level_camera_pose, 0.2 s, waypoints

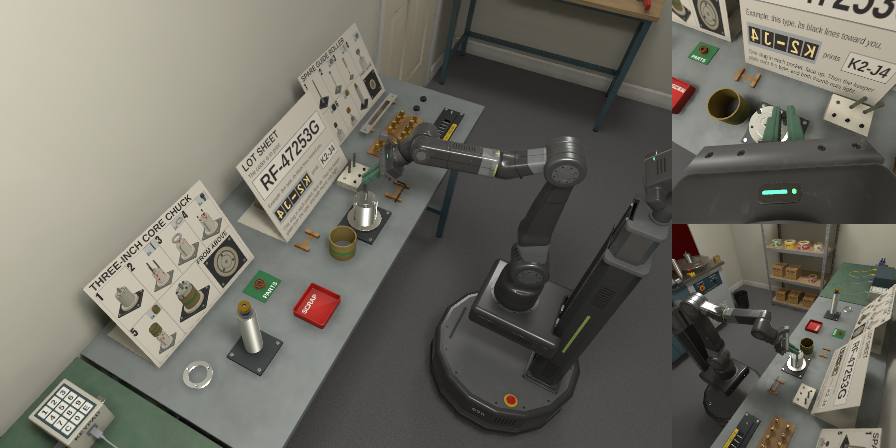R 95 1125 1135, -71 71 1, 1 0 100, 8. Base. Camera 1293, 0 76 65, 100 0 0
R524781534429571501501500600008 B500500500

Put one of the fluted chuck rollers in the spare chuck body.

R524788534429571501501500600000
